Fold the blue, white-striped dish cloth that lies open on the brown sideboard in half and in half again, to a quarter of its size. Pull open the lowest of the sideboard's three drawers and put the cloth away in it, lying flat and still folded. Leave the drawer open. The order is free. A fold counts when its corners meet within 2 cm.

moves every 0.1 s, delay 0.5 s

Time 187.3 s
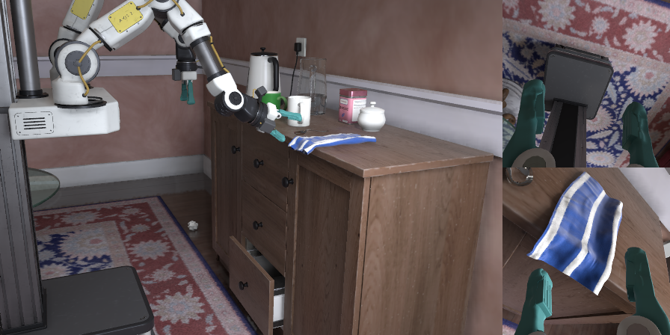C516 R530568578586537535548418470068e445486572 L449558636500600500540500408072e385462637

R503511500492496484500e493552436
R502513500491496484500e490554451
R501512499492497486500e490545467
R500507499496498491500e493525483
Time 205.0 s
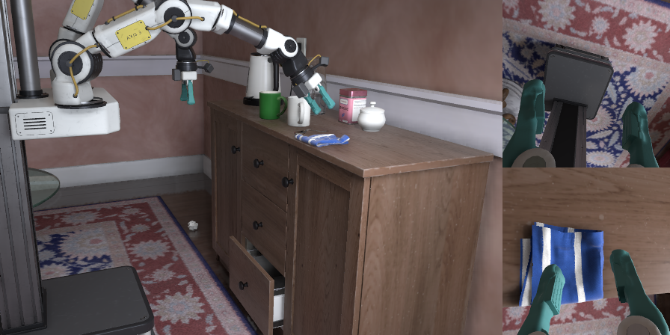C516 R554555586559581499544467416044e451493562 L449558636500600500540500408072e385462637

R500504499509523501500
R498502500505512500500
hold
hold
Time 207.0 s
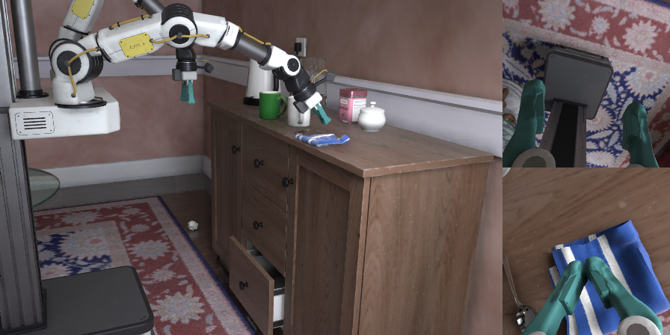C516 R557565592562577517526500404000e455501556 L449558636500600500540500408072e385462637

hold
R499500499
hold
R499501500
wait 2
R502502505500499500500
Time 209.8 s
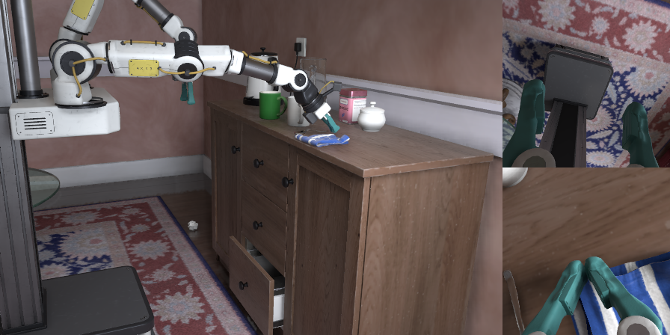C516 R565574602569570520527500404000e458519566 L449558636500600500540500408072e385462637

R499503500
R499505501
R499505501
R498505501
R498505500
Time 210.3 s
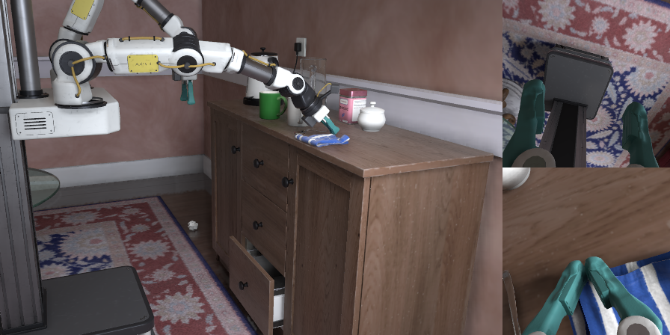C516 R565574602569569520527500404000e458519566 L449558636500600500540500408072e385462637

R499505500
R499504500
R499504500
R499500500
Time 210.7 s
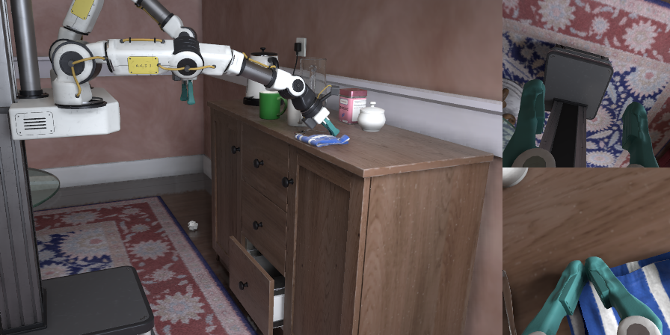C516 R565576602569569520527500404000e458521566 L449558636500600500540500408072e385462637

hold
hold
hold
hold
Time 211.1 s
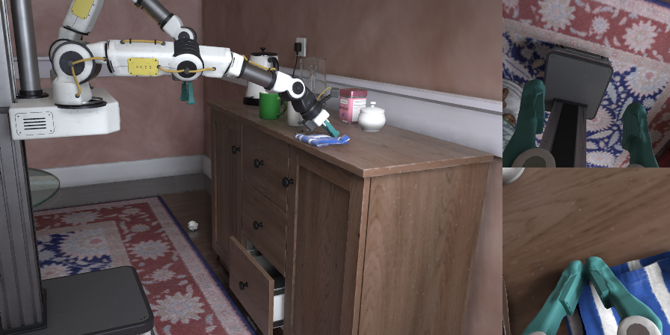C516 R565577602569569520527500404000e458522566 L449558636500600500540500408072e385462637

hold
R498501500
R496502501
R495502502500499500500
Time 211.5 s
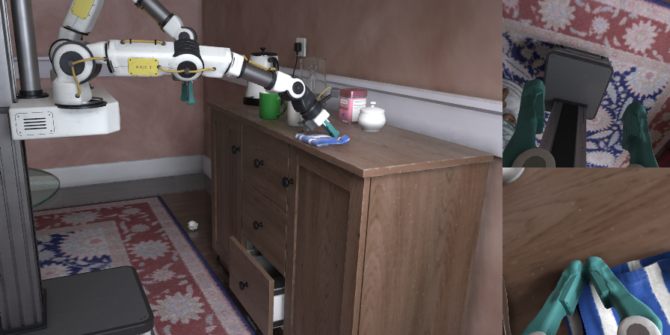C516 R565577602569569520527500404000e458522566 L449558636500600500540500408072e385462637

R493502503500497501500
R493502503500496501500
R493502503499495500500
R493502504499495500500
R492502504500496500500
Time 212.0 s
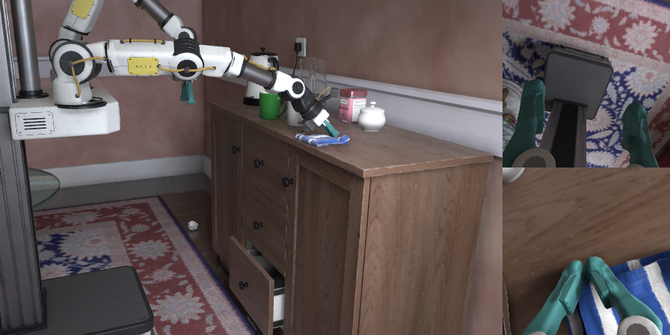C516 R565577603569569520528500404000e458520566 L449558636500600500540500408072e385462637

R494502503500497500500
R495502502500497500500
hold
hold
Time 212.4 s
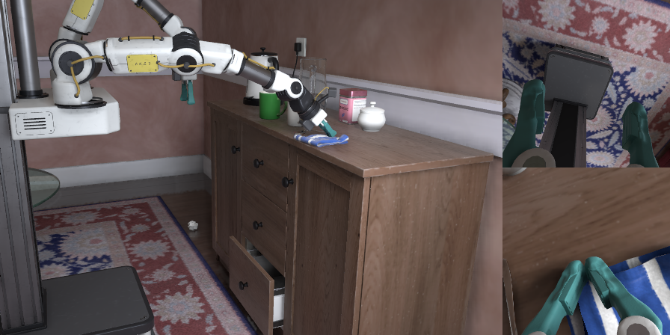C516 R563577603568569523533500406000e458517564 L449558636500600500540500408072e385462637

hold
R498495501
R497487499500500501500
R494481493499502502500
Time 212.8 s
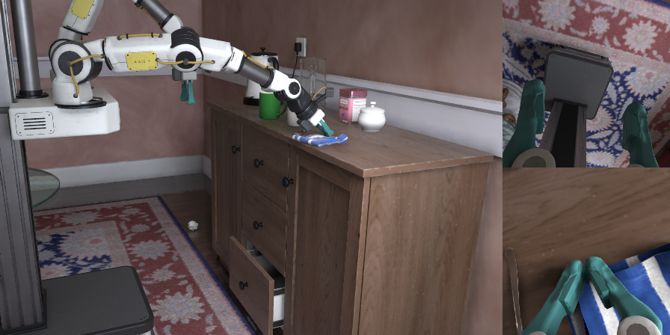C516 R561577604567569526537500407000e458516562 L449558636500600500540500408072e385462637

R489479485498504504500
R485481479498506505500
R483485476498506506500
R485490480498505506500
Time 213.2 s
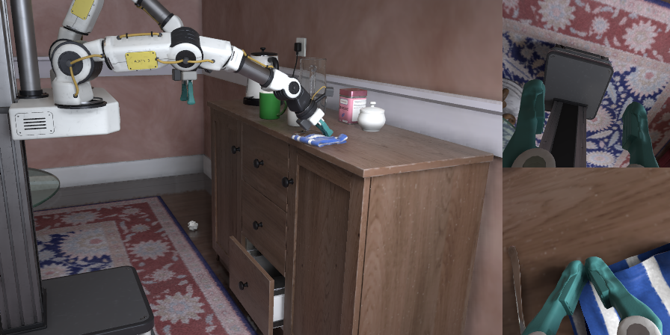C516 R561575604567570527537500407000e458514561 L449559636500600500540500408072e385462637

R489494486499504504500
R494497493
hold
R499500500499500501500
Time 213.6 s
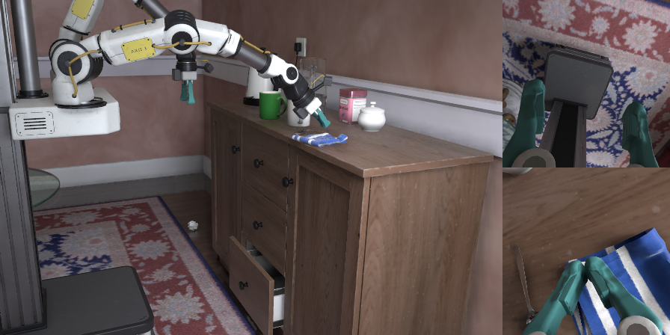C516 R556567597564574520530500405000e455502557 L449558636500600500540500408072e385462637

hold
R499500501500500500500
R500502503501498499540
R502504507501495498500
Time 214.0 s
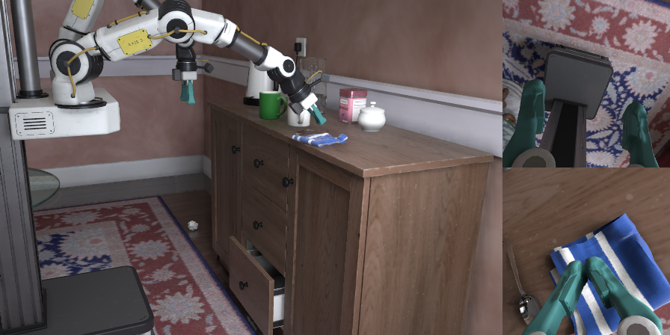C516 R553566593562577518527500404000e454498555 L449558636500600500540500408072e385462637

R505507513501492496500
R507510518502489494500
R509513521503487494500
R510516520503488494500
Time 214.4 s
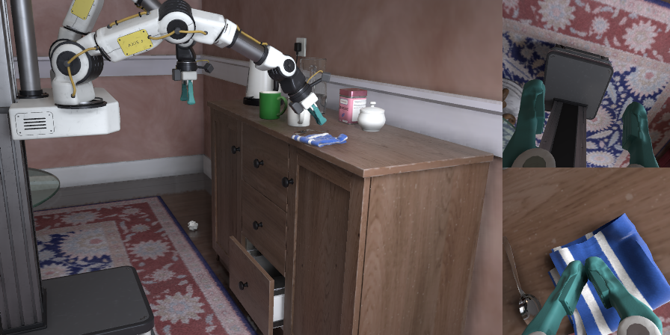C516 R554566593561577519529500404000e454499555 L449558636500600500540500408072e385462637

R509517514502491496500
R506516508
R503513503500499499500
R501508501
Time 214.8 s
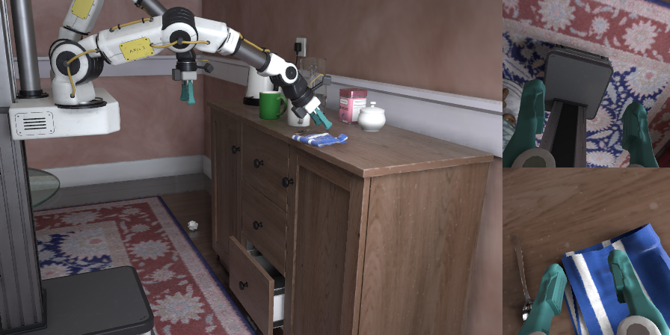C516 R557570600563572529541500409040e457506554 L449558636500600500540500408072e385462637

R500505500
R499504500
R499504501
hold
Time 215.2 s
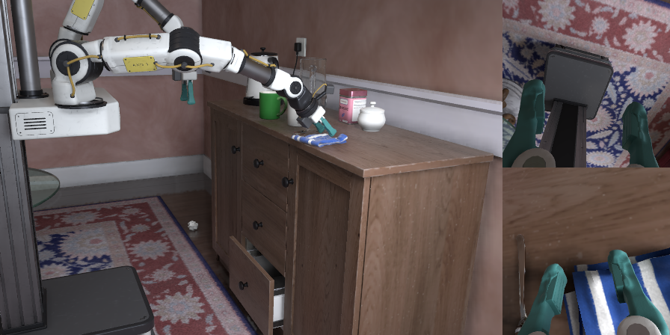C516 R560576604562570535548500412040e459517556 L449558636500600500540500408072e385462637

hold
hold
R498505501498500499500
R498505501496500498500
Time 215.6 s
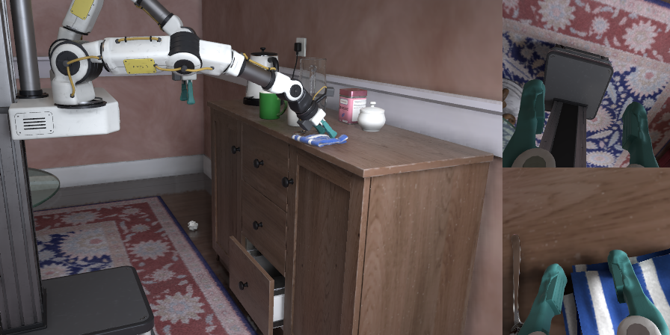C516 R560577604563569535548500412040e459518556 L449558636500600500540500408072e385462637

R498504501496500499500
hold
hold
R501504496500500500460
R503504491
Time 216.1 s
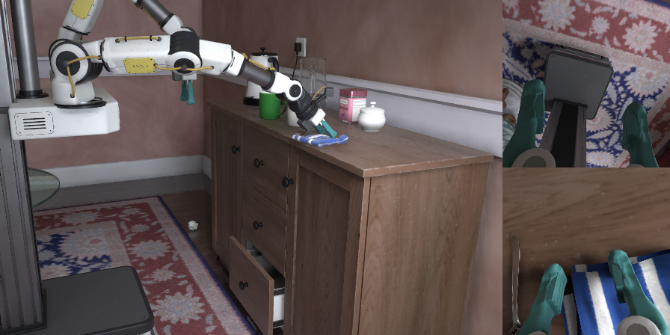C516 R560577604565569532548496412040e459517557 L449558636500600500540500408072e385462637

R505504489
R505504489
hold
hold
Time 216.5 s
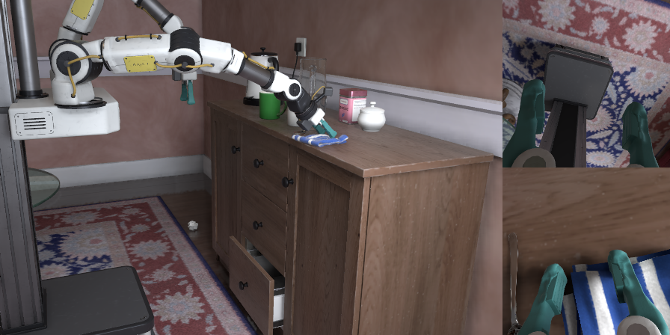C516 R560577603565569532548495413041e459517557 L449558636500600500540500408072e385462637

hold
hold
hold
R497495500
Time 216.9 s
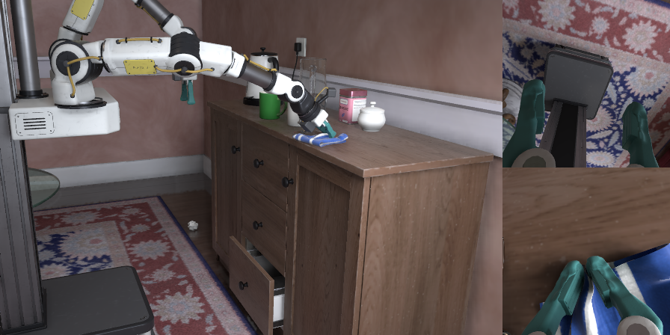C516 R562577600565569532548495412002e459519556 L449558636500600500540500408072e385462637

R495486500501500500500
R492478499505500498500
R489475499508499496500
R486477499508497494500
R486481500506496493500
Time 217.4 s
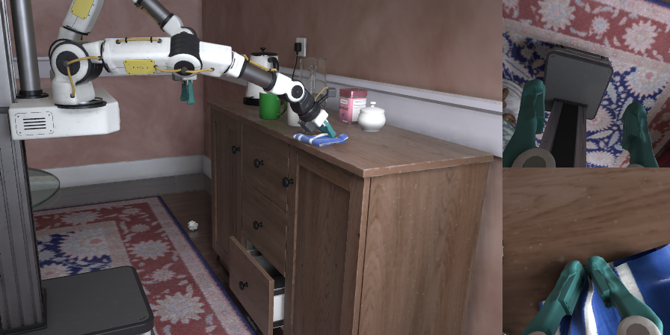C516 R562577600565569531548495412002e459518556 L449558636500600500540500408072e385462637

R490489500503497495500
hold
hold
hold
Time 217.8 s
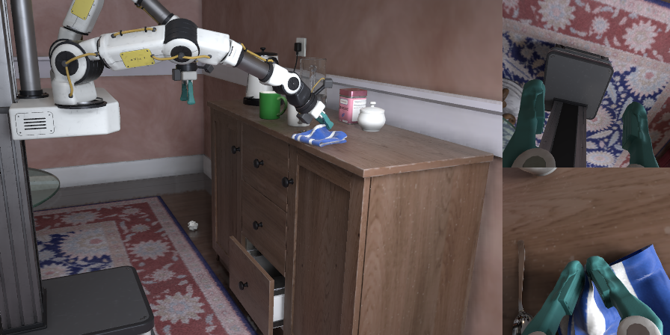C516 R558567599568563538549500413002e457508549 L449558636500600500540500408072e385462637

hold
R493494500502498497500
R488490499503496495500
R487494497502497497500
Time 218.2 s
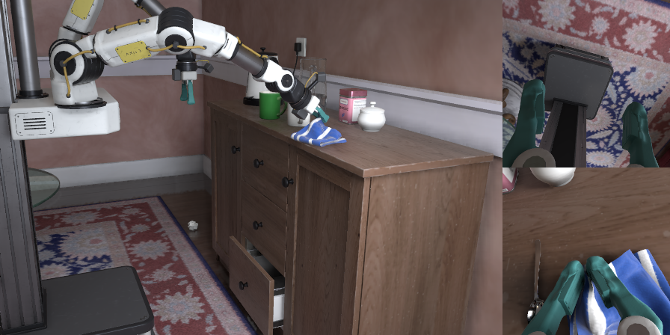C516 R556565599569559541551500414002e456504546 L449558636500600500540500408072e385462637

R490503498500499500500
R495511500498500504500
R500514502497500506500
R504516503496500506500
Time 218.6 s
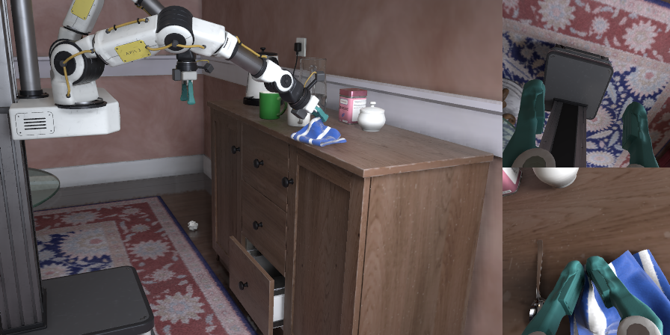C516 R554562599570556544553500415002e454502543 L449558636500600500540500408072e385462637

R507517504496500506500e507517510
R508518504496500506500
R507517504496500506500
R504515502497500504500
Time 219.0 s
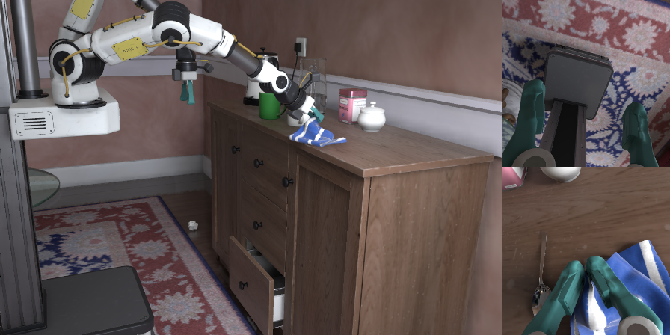C516 R552565598568559544554500416002e455503542 L449558636500600500540500408072e385462637

R502511502498500502500
R501507501499500501500
R500505501
R500502501
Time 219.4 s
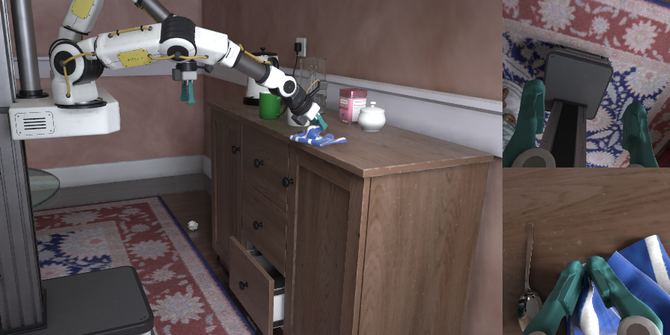C516 R556573600562567540554500416002e457511547 L449558636500600500540500408072e385462637

hold
hold
R499500500
hold
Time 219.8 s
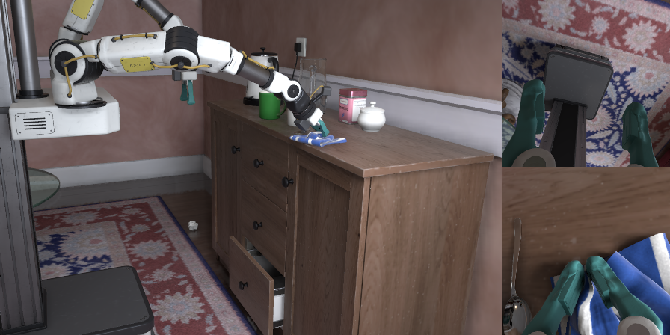C516 R557576600560570539554500416002e458515549 L449558636500600500540500408072e385462637

R499499500500500500540
R499498500500500500540
R499497500500500500540
R500498499500500500540
R502499497500500499540
R504500496500500499532
R505500496500500500500
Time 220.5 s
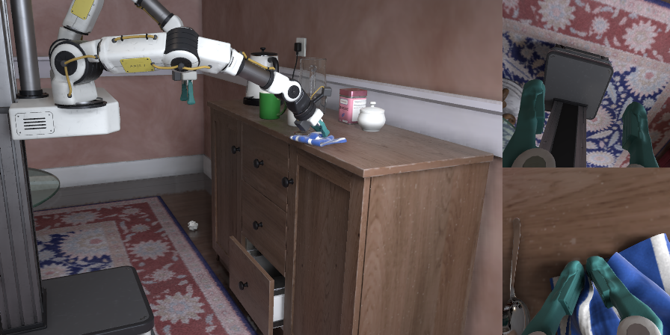C516 R557576600560570539554500416002e458515549 L449558636500600500540500408072e385462637

R505500496
R503500497
R501500499
hold
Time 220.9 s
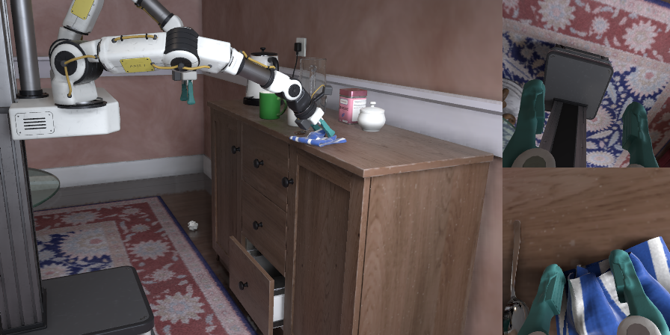C516 R558575599561569539554500416042e458516548 L449558636500600500540500408072e385462637

hold
hold
hold
hold
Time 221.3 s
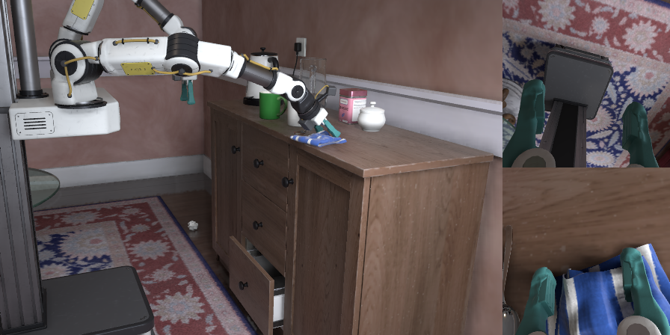C516 R560575598560570539554500416072e459518549 L449558636500600500540500408072e385462637

hold
hold
R499500501
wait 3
R498493501
R496487501
R496484502
R496487504
hold
R498498502
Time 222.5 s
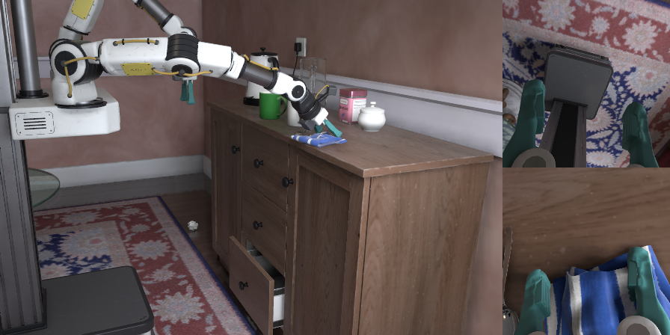C516 R560575598560570539554500416072e459518549 L449558636500600500540500408072e385462637

R499500501
hold
hold
R498500504500506500460
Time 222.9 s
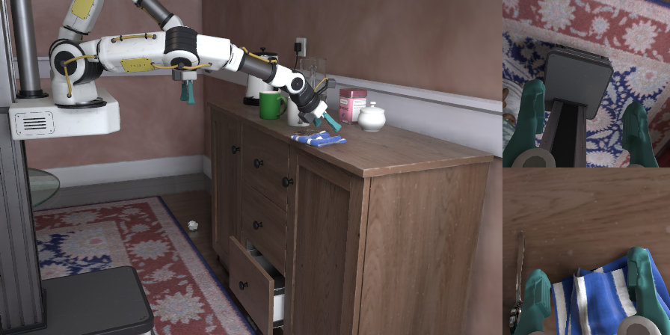C516 R559569599560569539554500416072e458514548 L449558636500600500540500408072e385462637

R498500507500511500460
R498500507500509499460
R498503505500504500460
R499507502
R499510501
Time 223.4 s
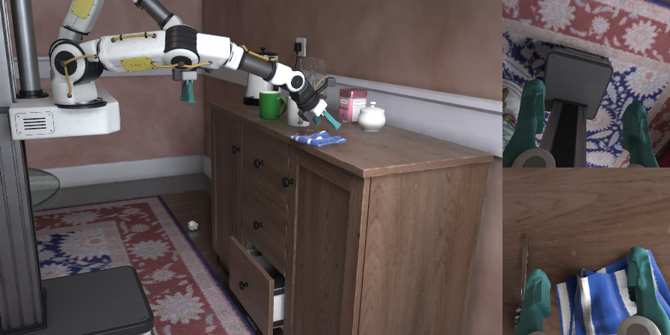C516 R559569599561570538552500415072e458513549 L449558636500600500540500408072e385462637

R499512500
R498512500
R498511500
R499508501
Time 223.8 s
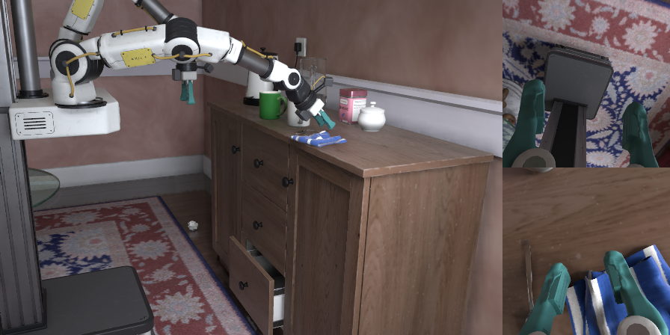C516 R559570602564570533545501411032e458510554 L449558636500600500540500408072e385462637

R499505501
hold
hold
R499500500
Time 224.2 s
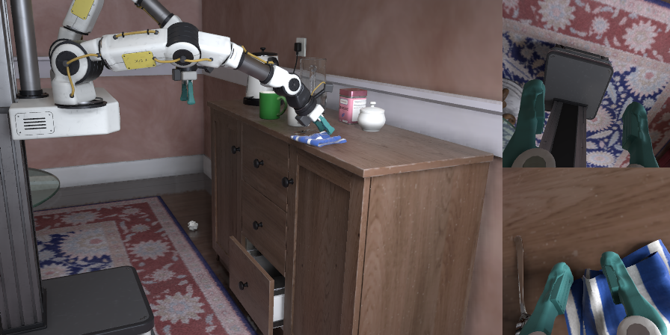C516 R559575601564570533545501411027e458513554 L449558636500600500540500408072e385462637

hold
R500500499499500499473
R501501496498500499500
R501501494498500499500
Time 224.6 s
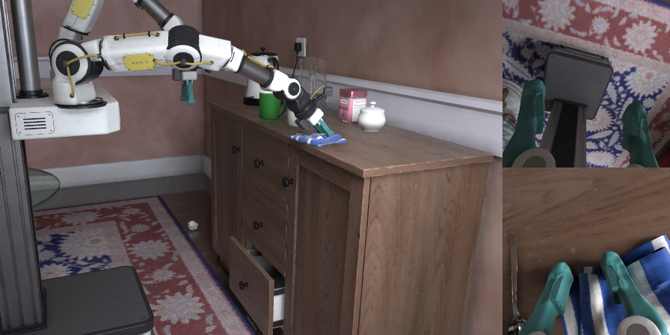C516 R559576602564570533545500411027e458514554 L449558636500600500540500408072e385462637

R501501494
R501501497499500499500
R500501499
hold
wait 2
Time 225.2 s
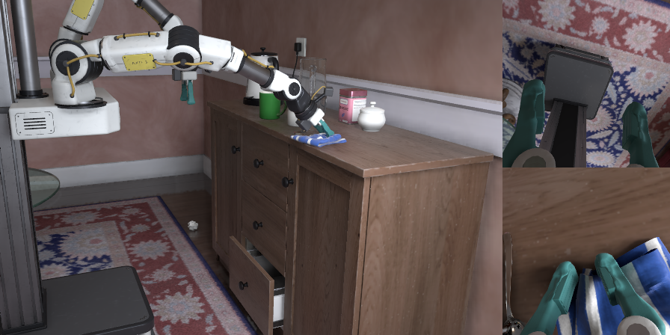C516 R560576600565570531545498411002e458514554 L449558636500600500540500408072e385462637

R498496500
R496490501
R493484502502499499500
R492482502504498498500
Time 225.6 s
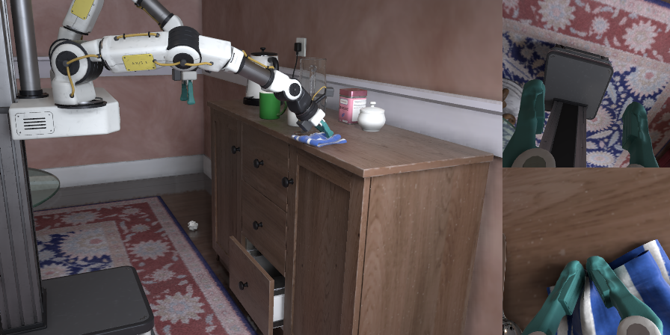C516 R560576599565569531545497411002e458515554 L449558636500600500540500408072e385462637

R494488501
hold
hold
hold
hold
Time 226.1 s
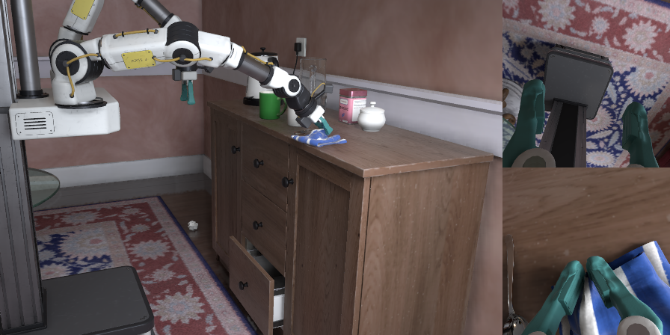C516 R558572600566568532546498411002e457509551 L449558636500600500540500408072e385462637

R496499503504499505500
R494499506508497510500
R493500507510496512500
R494502507511495512500
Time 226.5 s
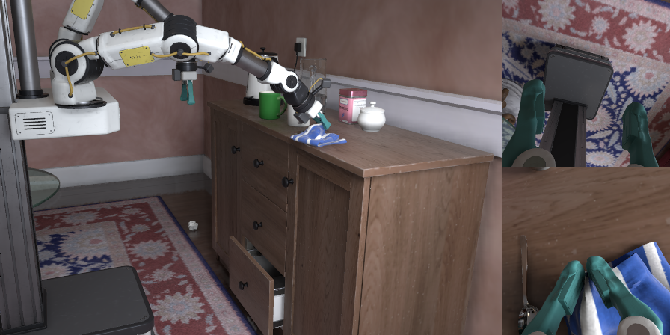C516 R558570600566567534546500411002e457508551 L449558636500600500540500408072e385462637

R495506506511494512500
R497509504511494511500
R498511502508495508500
R499511499505498505500
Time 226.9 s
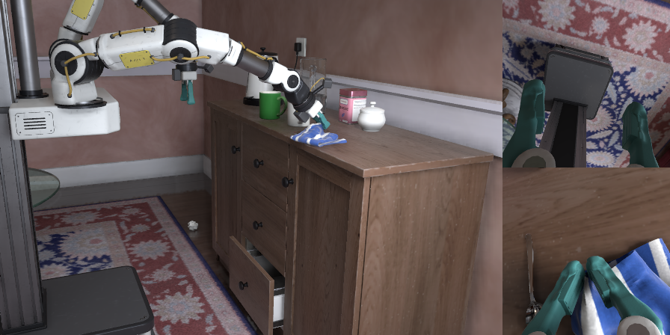C516 R556570601559570540548510413002e458513548 L449558636500600500540500408072e385462637

R500510497502500503500
R500507496
R500504497
hold
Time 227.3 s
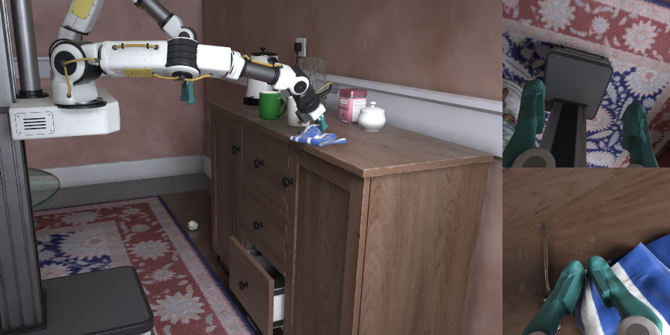C516 R555572603543572555551530420002e459524551 L449558636500600500540500408072e385462637

hold
hold
hold
hold
